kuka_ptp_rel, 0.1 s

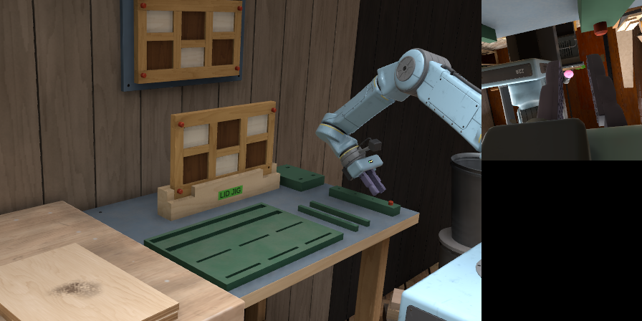R joints 30 67 17 67 -68 118 -47, 519 -246 51, -74 -1 -67, 1 -100 0, 22. Torso joints 586. Base. Camera -202 987 511, 67 -68 -28, -70 -71 5

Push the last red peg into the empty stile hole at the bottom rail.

PTP_REL {A1 0.02, A2 0.60, A3 -1.66, A4 -1.11, A5 -1.25, A6 2.18, A7 -3.08}
GRIP(25.0)
